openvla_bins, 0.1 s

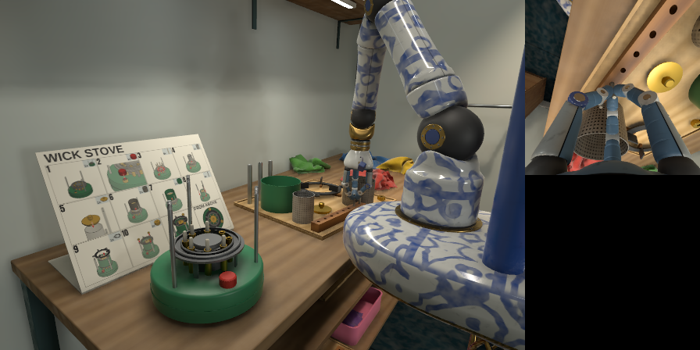R 298 64 1043, -2 96 26, -77 -18 62, 3, tips 0 -7 147, 9 5 147, -10 5 147. Base. Camera 394, 1 -97 -25

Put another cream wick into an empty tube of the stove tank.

128 121 126 128 128 128 0 128 128 128 128 128 128 128 128 128 128 128 128
